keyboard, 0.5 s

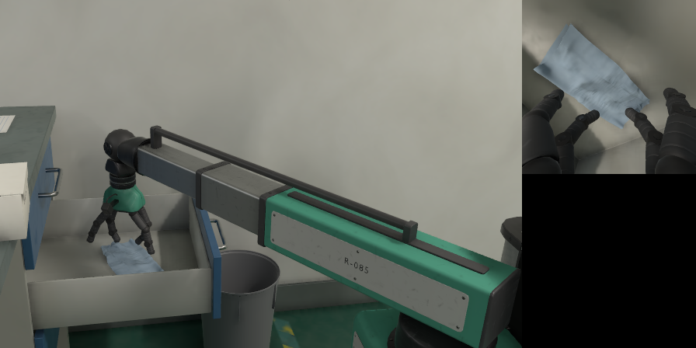R -300 712 1288, 0 100 0, -97 0 25, 126, tips 19 -72 146, 18 84 142, -18 33 151, -18 -23 147. Camera 1180, 1 38 93, 100 -4 0

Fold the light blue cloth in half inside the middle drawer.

> a18 w5 x1 thumb 0 -11 -4 middle 0 -7 -2
